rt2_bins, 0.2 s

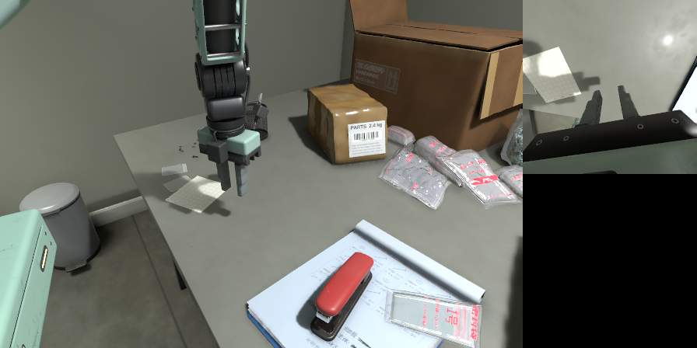R 556 194 84, 0 0 -100, 57 -82 0, 30. Camera 413 -331 443, 31 79 -52, 92 -39 -5

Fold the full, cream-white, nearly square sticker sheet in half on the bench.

0 117 164 116 127 128 131 185
